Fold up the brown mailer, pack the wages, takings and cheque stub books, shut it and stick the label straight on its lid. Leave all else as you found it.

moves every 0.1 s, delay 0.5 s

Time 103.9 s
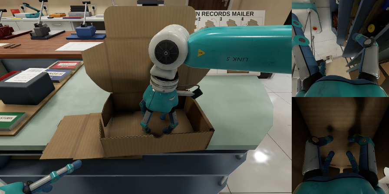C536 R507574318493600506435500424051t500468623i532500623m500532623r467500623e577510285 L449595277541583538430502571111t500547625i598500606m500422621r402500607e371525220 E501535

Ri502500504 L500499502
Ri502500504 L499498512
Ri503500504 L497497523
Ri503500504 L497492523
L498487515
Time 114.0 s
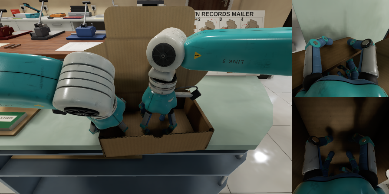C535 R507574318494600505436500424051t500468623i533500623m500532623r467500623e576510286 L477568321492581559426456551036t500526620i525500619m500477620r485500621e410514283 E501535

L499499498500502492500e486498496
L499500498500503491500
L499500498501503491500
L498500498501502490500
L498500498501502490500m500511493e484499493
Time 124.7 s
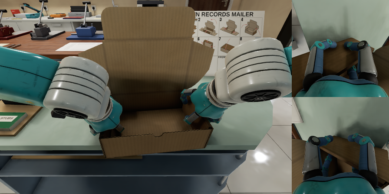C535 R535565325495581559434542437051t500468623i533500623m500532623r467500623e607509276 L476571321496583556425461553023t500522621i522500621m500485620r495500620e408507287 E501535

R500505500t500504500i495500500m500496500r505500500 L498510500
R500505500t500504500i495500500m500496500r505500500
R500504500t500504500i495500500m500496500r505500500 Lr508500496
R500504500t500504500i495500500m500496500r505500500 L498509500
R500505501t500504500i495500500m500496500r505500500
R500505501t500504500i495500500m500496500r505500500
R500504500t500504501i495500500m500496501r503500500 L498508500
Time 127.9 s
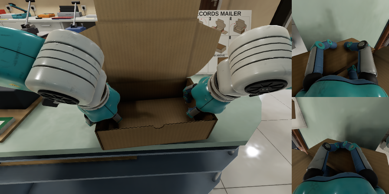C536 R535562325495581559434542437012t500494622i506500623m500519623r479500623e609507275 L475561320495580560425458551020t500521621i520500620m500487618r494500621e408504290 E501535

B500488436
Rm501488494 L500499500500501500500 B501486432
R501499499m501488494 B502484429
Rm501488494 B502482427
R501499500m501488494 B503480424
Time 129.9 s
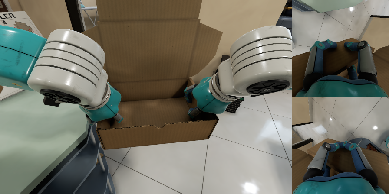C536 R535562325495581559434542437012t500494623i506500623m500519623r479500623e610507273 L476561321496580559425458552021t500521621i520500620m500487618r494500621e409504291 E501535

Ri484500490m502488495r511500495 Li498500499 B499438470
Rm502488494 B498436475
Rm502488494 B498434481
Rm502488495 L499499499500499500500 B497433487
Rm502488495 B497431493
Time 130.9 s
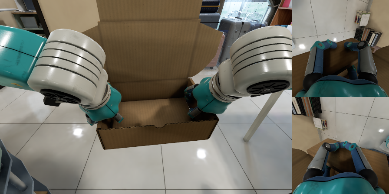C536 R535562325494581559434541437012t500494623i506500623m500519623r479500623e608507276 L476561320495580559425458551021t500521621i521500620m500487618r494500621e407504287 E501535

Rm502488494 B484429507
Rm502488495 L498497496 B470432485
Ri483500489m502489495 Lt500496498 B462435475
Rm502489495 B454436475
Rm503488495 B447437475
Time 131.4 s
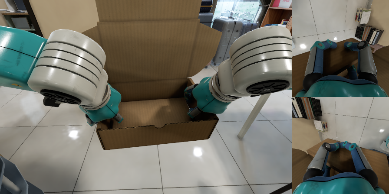C536 R536562325495581559434541437012t500494623i506500623m500519623r479500623e607507277 L476561320496580559425458551021t500521621i521500620m500487618r494500621e406504284 E501535

Rm503488495 B443438475
Rm503488495 B438439475
Rm503488495 B437440475
Rm503488495 B439442475
Rm503488495 B441443475
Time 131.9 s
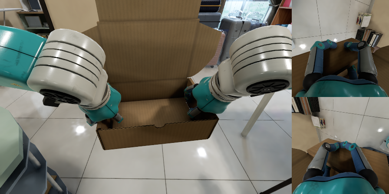C536 R535562325495581559434541437012t500494623i506500623m500519623r479500623e608507272 L476561320495581559425458551020t500521621i521500620m500487618r494500621e407504284 E501535

Rm503488495 B448444475
Rm503488495 B454444475
Rm503488495 B464445475
Rm503488495 B474445475
Rm503488495 B486445475
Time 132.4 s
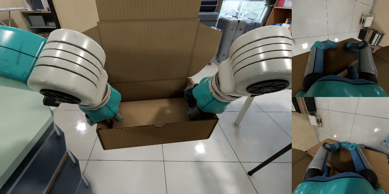C535 R535562325495581559434542437012t500494623i506500623m500519623r479500623e608507276 L476561320495580559425458551020t500521621i521500620m500487618r494500621e407504289 E501535

Rm503488495 B495445477
Rm503488495 B500445481
Rm503489495 B502445500
R500499500m503488495 L499499500 B503444527
R497497499m503488495 L496499498 B502444537
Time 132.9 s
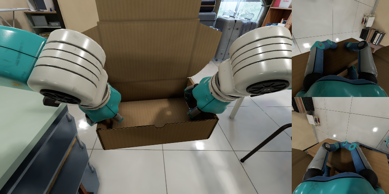C535 R535562325495581559434542437012t500494623i506500623m500519623r479500623e608507276 L476561320495580560425458551020t500521621i521500620m500487618r494500621e407504288 E501535

Rm503488495 B500446529
Rm503489495 Li498499500r509499494 B499449523
Rm503489495 B500450529
R500499500m503489495 B501451543
Rm503489495 B500452561
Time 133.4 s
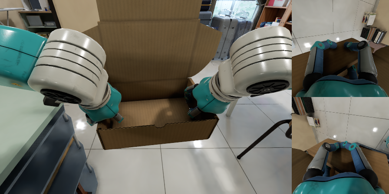C536 R535562325495581559434542437012t500494623i506500623m500519623r479500623e608507276 L475561320495580559425458551020t500521621i521500620m500487618r494500621e407504288 E501535

R499498500m503489495 L498499499 B498453574
R498498500m504489495 B496456567
Rm504489495 B494460553
Ri482500488m504489495 B494463563
Rm504489495 Li498499499r509499495 B494465569
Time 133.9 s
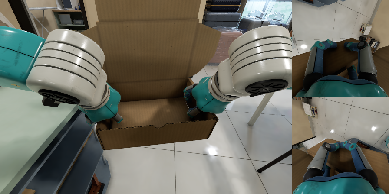C536 R535562325495581559434541437012t500494623i506500623m500519623r479500623e606507280 L475561320495580559425458551020t500521621i521500621m500487618r494500621e404504284 E501535

R499499500m504489495 L498499500 B494468569
Rm504489495r511500496 B495471571
Rm504489495 B496474571
Rm504489495 B496477577
Rm504489495 L499499500 B497479580
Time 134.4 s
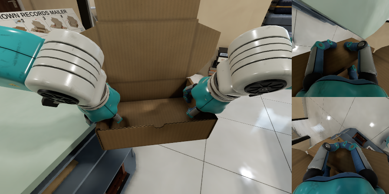C536 R535562325495581559434542437012t500494623i506500623m500519623r479500623e608507276 L475561320495580559425458551020t500521621i520500621m500487618r494500621e407504288 E501535

Rm504489495 B497483576
Rm504489495 Li499499499r509499494 B498485576
R500499500m504489495 Li499499499r509499494 B499488575
Rm504489495 Li498499500r509499495 B499491572
Rm504489495 L499499500i498499500r509499495 B500493569
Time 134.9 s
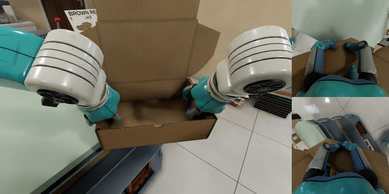C536 R535562325495581559434542437012t500494623i506500623m500519623r479500623e608507276 L475561320495580559425458551020t500521621i520500620m500487618r494500621e407504288 E501535

Ri484500490m504490496r509500497 B501496563
Ri483500489m504489495r511500496 B501498561
Rm504489495 Li498499499r509499495 B502500556
Rm504489495 Li498499499r509499495 B502502548
R501499500m504489495 L500499500i498499499r509499494 B502503542
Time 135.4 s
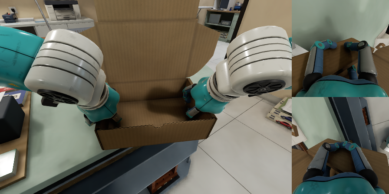C536 R535562325495581559434542437012t500494623i506500623m500519623r479500623e606507279 L475561320495580559425458551020t500521621i521500621m500487618r494500621e405504286 E501535

Rm504489495 Li499499499r509499494 B502505535
Rm504489495 Li499499499r509499494 B502506527
Rm504489495 Li499499499r508499495 B501508520
R501498499m504489495 Li499499500r508499495 B500509512
R502498498m504489495 L501498499i499499500r509499495
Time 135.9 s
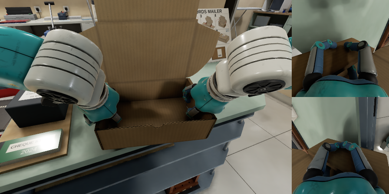C536 R534562325495581559434541437012t500494623i506500623m500519623r479500623e607507278 L475561320495580559425458551020t500521621i520500620m500487618r494500621e405504287 E501535

Rm504489495 Li498499500r509499495
Rm504489495 Li498499500r509499495
Rm504489495 Li498499500r509499495
Rm504489495 Li498499499r509499495
Rm504489495 Li498499499r509499495
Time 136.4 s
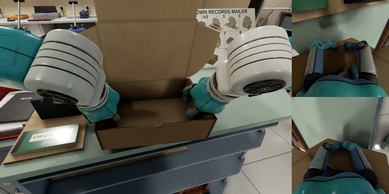C536 R535562325495581559434541437012t500494623i506500623m500519623r479500623e608507276 L475561320495580559425458551020t500521621i521500620m500487618r494500621e407504288 E501535

Rm504489495 Li499499499r509499495
Rm504489495 Li499499500r509499495
Rm504489495 Li499499500r509499495
Ri482500488m504489495 Li499499500r509499495
R500499500m504489495 L500499501i498499499r509499494 B500500500
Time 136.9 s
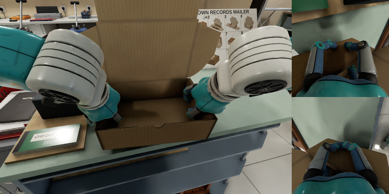C536 R535562325495581559434541437012t500494623i506500623m500519623r479500623e608507276 L475561320495580559425458551020t500521621i521500621m500487618r494500621e407504288 E501535

R501505504500505500500m504489495 L501502513500504500500i498499499r509499494
R502513510500510500500m505489495 L501508527500509500500i498498499r509499494
R501517507500509500500t500506497i487500492m503493497r506500498 L501515524500508500500t500497499i500499500m500499501r507499497
R501519503i486500492m504492497 L501522514500505500500t499496498i498498499m500500501r508499495
R501517501500501500500i487500492m503492497 L501520505i498498499r509499495
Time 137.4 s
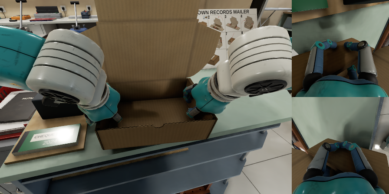C536 R535562325495581559434542437012t500494623i506500623m500519623r479500623e608507276 L475561321495580559425458551020t500521621i521500621m500487618r494500621e407504288 E501535

R500512499i486500491m504492496r507500497 L500513501i498498499r509499494e502505498
R500507498m503492497 L499510498i498498499m500501499r508498495e501503499
Rt500507496i485500491m503491496r509500496 L500509498502500500500i498498500r508498495
Rt500508495i484500490m503489496r511500495 Lt500497499i496500499
Rt500509495m503489495
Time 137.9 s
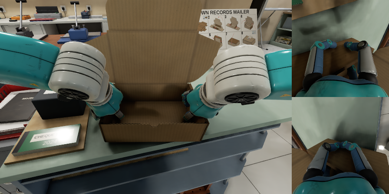C536 R536571328501581559428542445012t500493623i506500623m500519623r479500624e603513275 L476569331501581559431458559021t500521621i521500620m500486619r495500621e407505287 E501535

Rm503489495 E501500
Rm503489496 E515498
Rm503490496 E539495
Rm503490496 E559492
R499505498m503489496 E560492
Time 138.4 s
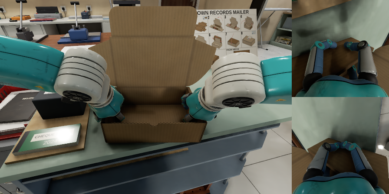C535 R536572329500581558428540444012t500494623i506500623m500519622r479500623e604513275 L476570331502582557431460561020t500521621i521500620m500488618r495500621e407504288 E501535

Rm503489496 L499507498 E541494
R499505498i483500489m503490496
Rt500508495i484500490
hold
hold
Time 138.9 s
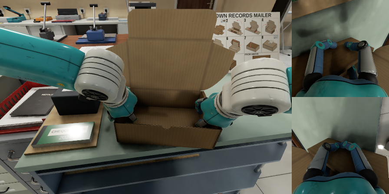C534 R552572322510581557420540456012t500494623i506500623m500519622r479500623e610513257 L493571334512582556442460571020t500521621i520500620m500488618r495500621e419504303 E511534

Rt500507495
Ri485500490
B501500500
B509500500
Rt500508496i484500490 B518500500
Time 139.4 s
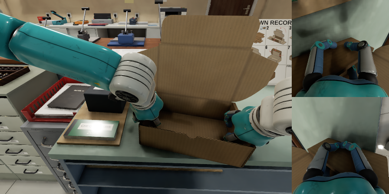C533 R562573316516581556415540465012t500493622i506500623m500518623r479500623e613514246 L505571334517582554450460577020t500521621i520500620m500488618r495500621e427505311 E517533

B519500499
Rm503490496 B512500498
Ri487500493m500488495r513500495
hold
Rr513500494
Ri486500492
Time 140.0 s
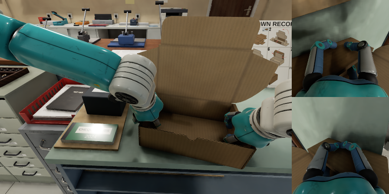C533 R561573315515582556415540465011t500493622i506500622m500518622r479500623e612514244 L504571333518582554450460577020t500521621i521500620m500488618r495500620e426505310 E517533

hold
hold
R501500501500500500500 L501500501500500500500
hold
L501500501
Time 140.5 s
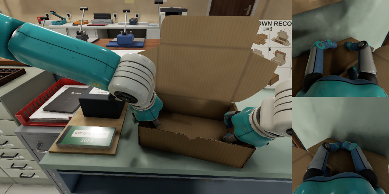C533 R561573315515581556416540465011t500493622i506500623m500518622r480500623e613514246 L504571333517582554450460577020t500521621i521500620m500488618r495500620e427505311 E517533

Rr512500495
R499500499
hold
R500499500500500500500 L500499500500500500500
hold
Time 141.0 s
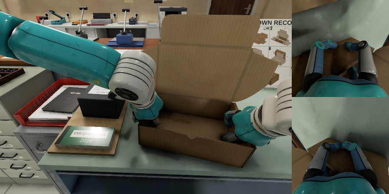C533 R561572315514582556415539464012t500493622i506500623m500518622r480500623e613513245 L504571333517583553450461577020t500521621i520500620m500488618r495500621e426504311 E517533

Ri487500492
L500499499
Rt500505497i491500495m500491497r508500497 Lt500498499i498500499r506500496
Rt500500499i498500499m500497499r503500499 Lt500499500i499500500r502500499
Rt500498500i502500500m500501500r499500500 Lt500501500i501500500m500499500r499500500
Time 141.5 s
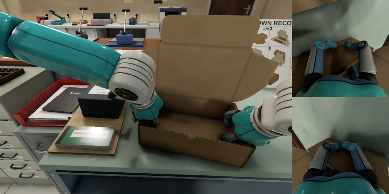C533 R561572315514582556415539464012t500493622i506500623m500518622r480500623e613513245 L504571334517583553451461578020t500521621i520500620m500488618r495500621e426504311 E517533

Rt500497500i504500500m500502500r498500500 Lt500502500i502500500m500497500r498500500
Rt500496500i504500500m500503500r497500500 Lt500504500i504500500m500496501r497500500
Rt500494500i506500500m500504500r496500500 Lt500505500i505500500m500494501r495500500
Rt500484500i518500500m500514500r486500500 Lt500512501i513500502m500485503r476500501
Rt500477500i524500500m500524499r480500499 Lt500509501i510500502m500484504r473500501
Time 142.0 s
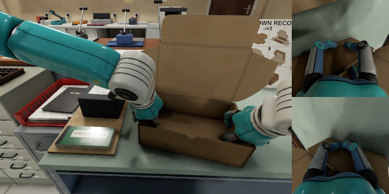C533 R561572315514582556415539464014t500492622i508500623m500519623r479500623e613513245 L504571333517583553451461578021t500522621i521500621m500488618r493500621e426504311 E517533

Rm500518500r485500500 Lm500486503r479500501
Rt500490500m500507500r493500500 Lr490500501
Ri505500500m500504501r501500500 Lm500495501
Rm500504501r505500500 Lt500500501
Rm500505501r506500500
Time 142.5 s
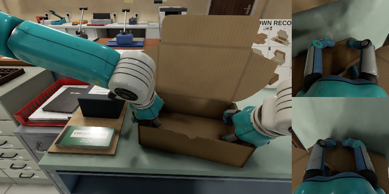C533 R561572315514582556415539464050t500471623i527500623m500535622r463500623e613513245 L504571333517583553451461578048t500534622i532500622m500472622r471500622e426504311 E517533

Rr504500500
Rm500506501
Rm500506502 Li501500501
R499497499m500507502 L500496499
R499487499 L499486499502499500500
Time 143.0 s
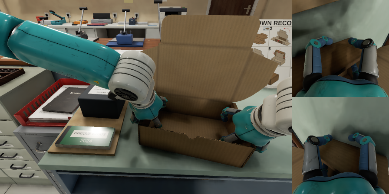C533 R561572315514582556415539464058t500465623i535500623m500537622r463500623e613513245 L504571333517583553451461578055t500534623i534500623m500466623r466500623e426504311 E517533

R498476499m500506501 L499475499
R499470499m500498499 L500470499
R500469500m500493499 L500470500500500500500
R500469500m500492499 L499469500e497481507
R500470499 L494471499
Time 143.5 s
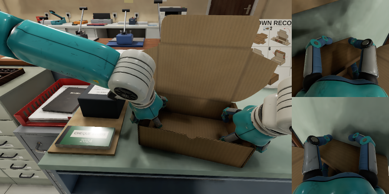C533 R561570315514582556415539464063t500465623i535500623m500541624r465500623e613513245 L504569333517583554450460577055t500534623i535500623m500466623r465500623e426503311 E517533

R502473499500499499500e506484505 L472476497500499500500
R504477498499497499500 L451481495498497499500
R507480497498495499500 L440484493496492496500
R511482497497494499500 L441486492495488495500e443483484
R514484497496493499500 L442488492493484494500e446479480
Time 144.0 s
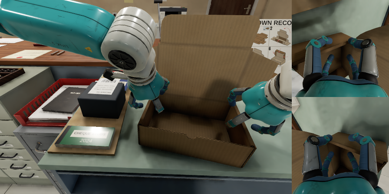C533 R561553315514582556415539464057t500465623i535500623m500536623r465500623e616506248 L502551333517582554450460577055t500534623i535500624m500466623r465500623e423495314 E517533

R516485496495492499500 L441488495492482494500
R517486496495491499500 L440489501492481494500
R517488496495490499500 L441490506493482494500
R518491496495490498500 L441491506493482495500
R518491496495491498500e506493493 L441492503494483495500e465464462
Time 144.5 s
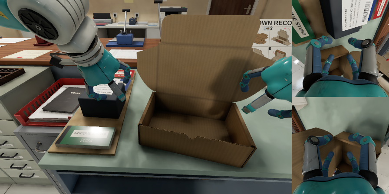C533 R567543314510585552421539453056t500465623i535500623m500535623r465500623e622497247 L469544329514586549431472567055t500534623i535500624m500466623r465500623e394485307 E517533

R518491496494491499500e511485489 L440493498495484495500
R518493495494490499500e510481490 L441493493495484496500
R518493496495490499500e509484490 L441493488494484497500
R518495496495490499500 L442494484494483497500
R518494496495491498500 L444494479495483497500
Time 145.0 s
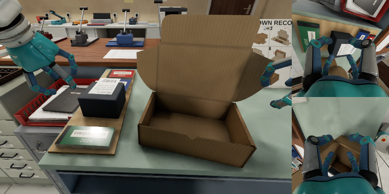C533 R576538312505589545431536437056t500465623i535500623m500535623r465500623e629489241 L440540331508590542412487545055t500534623i535500624m500466623r465500623e370469288 E517533

R518494496495491498500 L445495474495482497500
R518495496494490499500 L447496471495480497500
R518495496494490499500 L448496470495478497500
R518495496495491498500 L447496474495477497500
R518495496495491498500 L444497478494475497500
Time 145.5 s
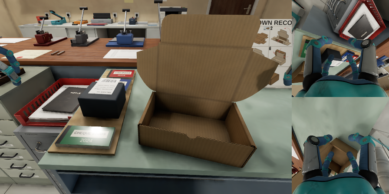C533 R586536310499593536444529422056t500465623i535500623m500535623r465500623e634481235 L407537324503594535401497517055t500534623i535500624m500466623r465500623e360448263 E517533

R518496497495490498500 L445499483494472498500
R518496497494490499500 L448500487494470499500
R518497496494491499500 L455503489494469499500
R516497496495492498500 L465505491495471500500
R509498497498495499500 L482503495497483501500
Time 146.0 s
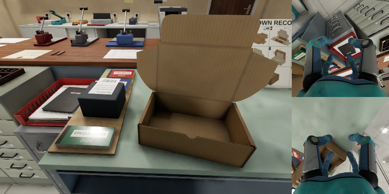C533 R596534308496597525460522411056t500465623i535500623m500535623r465500623e636477232 L377536309496597525404503474055t500534623i535500624m500466623r465500623e364433246 E517533

R503498499 L495500499
R501499499500500500500 L500499499500500500500
L500499499500500500500
hold
hold
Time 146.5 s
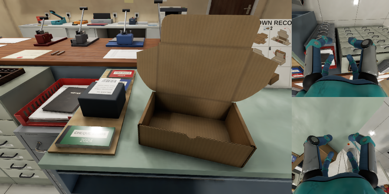C533 R604533306495599516475514404056t500465623i535500623m500535623r465500623e637475231 L356537303488599512428500431055t500534623i535500624m500466623r465500623e364432246 E517533

hold
hold
Lt500508501i497500501m500494501r494500501
R500498499 Lt500509501i498500501
Lt500509501i494500499m500494501r494500501
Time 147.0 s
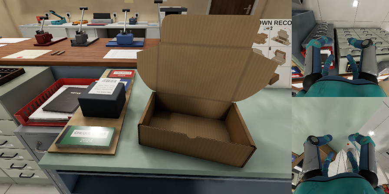C533 R605533306495599515475514404056t500465623i535500623m500535623r465500623e637475231 L356537303488599512428500430055t500534623i535500624m500466623r465500623e364432246 E517533

Lt500509500i494500499m500494501r494500501
Lt500509499i494500498m500494500r494500500
Lt500509499i494500498m500494500r494500500
Li494500498m500494500r494500500
Lt500504500i494500498m500494500r494500500
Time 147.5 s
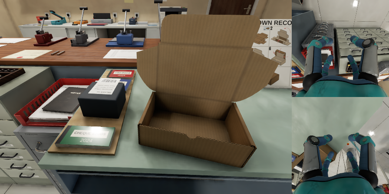C533 R605533306495599516475514404056t500465623i535500623m500535623r465500623e637475231 L356537303488599512428500430069t500543624i532500624m500460624r460500624e364432246 E517533

Li495500498m500494500r494500500
Lt500502501i495500498m500494500r494500500
Lt500502501i495500498m500494500r494500500
Lt500503500i495500497m500494499r494500499
R499499500 Lt500504500i495500498m500494499 B500500499
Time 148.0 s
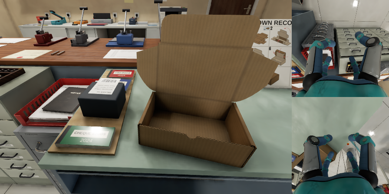C533 R605533306495599516475514404056t500465623i535500623m500535623r465500623e637475231 L356537303488599512428500430088t500554624i523500621m500452624r452500624e364432246 E517533

Lt500504500i495500498m500494499r496500499 B500500494
Li495500497r497500499 B500500485
Lt500503500i495500498m500496500 B501500472
R501499498 Lt500503500i495500497m500497500 B501499461
L501499501t500503500i495500497m500497500 B501498453
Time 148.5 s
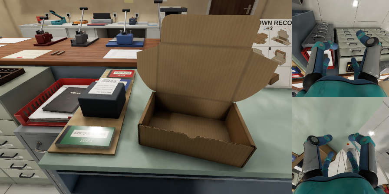C533 R604533306495599516475514404056t500465623i535500623m500535623r465500623e637475231 L356537303488599512428500430103t500559624i515500618m500442624r443500624e364432246 E517533

R501499499 Lt500503500i495500497m500497500 B501497445
Lt500503500i495500497 B501496438
L500499500t500504499i495500497m500497500 B502495432
Lt500504499i496500497m500497500 B502493428
R501500500 Lt500504499i496500496 B502492425
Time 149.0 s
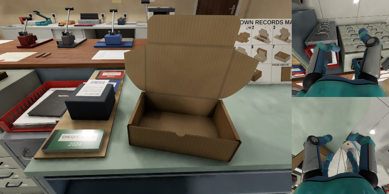C533 R605533306495599516475514404056t500465623i535500623m500535623r465500623e637475231 L356537303488599512428500430112t500563624i509500614m500437624r441500623e364433246 E517533

L500499500i496500496m500497499 B502490423
Lt500503499i496500496m500497499 B503487424
Li496500496 B504485426
Lt500502499i496500496 B504484430
Li496500496m500498500 B503482440
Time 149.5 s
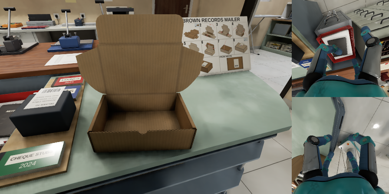C533 R605533305495599515475514404056t500465623i535500623m500535623r465500623e637475230 L356537303488599512428500430123t500569623i502500610m500433623r441500623e364433246 E517533

L499499498t500501500i496500496 B503480447
Li496500496 B502478451
R501500501 Li497500496m500498499 B501477457
Lt500502500i497500496m500498499 B501476463
Li497500496 B500474473
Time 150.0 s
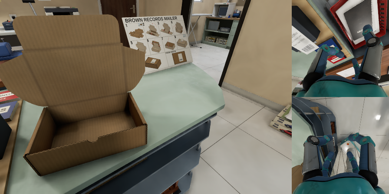C533 R605533305495599516475514404056t500465623i535500623m500535623r465500623e637475230 L356537303488599512428500430126t500572622i497500604m500429623r441500623e364433247 E517533

R500499501 L500499500t500503499i497500496m500499500 B499473485
Lt500504498i497500496 B499473489
Lt500504498i497500496m500499500
Li497500496m500499500
Li497500496m500498499
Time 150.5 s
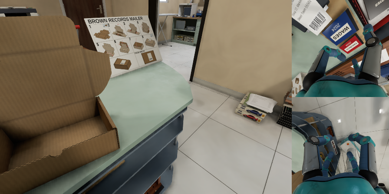C533 R605533305495599516475514404056t500465623i535500623m500535623r465500623e637475230 L356537303488599512428499430126t500574622i492500598m500427622r441500623e364433246 E517533

R499499500 L499499499t500501500
Li498500497
Lt500502499i498500497m500499500
Lt500503498i498500497
Li498500497
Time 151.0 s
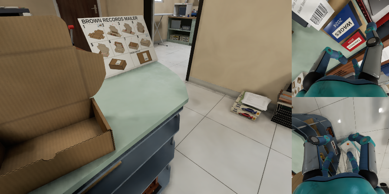C533 R605533306495599516475514404056t500465623i535500623m500535623r465500623e637475230 L356537303488599512428500430126t500579620i487500592m500425621r441500623e364432246 E517533

Lt500501500i498500498m500499500
L498499501 B500500500
L487501510
L474504521
R499498498 L467506526
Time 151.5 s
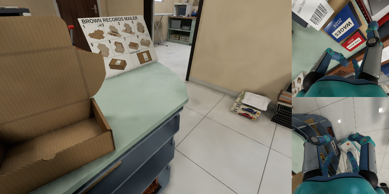C533 R605533306495599516475514404056t500465623i535500623m500535623r465500623e637475231 L356537303488599512428500430126t500582619i485500588m500423621r441500623e364432246 E517533

R500498497 L466507526
L469512525
L473517522501499500500
L483512513
R499498499 L494503502
